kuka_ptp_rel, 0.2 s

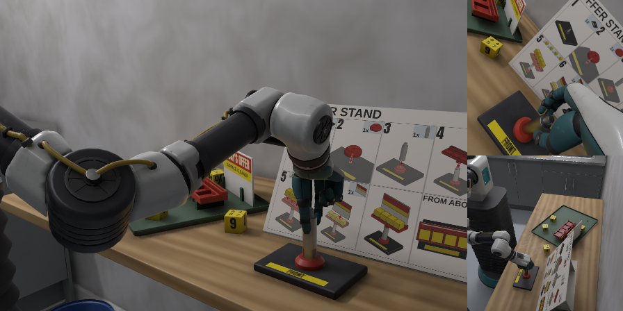R joints 20 53 86 66 -72 -23, 496 -503 99, 0 0 -100, 94 33 0, 27, tips 15 25 124, 24 68 125, 7 68 125, -10 40 65, -21 39 59. Torso joints 389. Base. Camera -182 -928 424, 73 64 -25, 65 -76 -4

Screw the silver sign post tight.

PTP_REL {A1 0.02, A2 0.03, A3 -0.12, A4 0.21, A5 0.14, A6 -0.28}
GRIP(27.8)
SET_ring({ring_x 0.0, ring_y -0.3, ring_z 1.0})
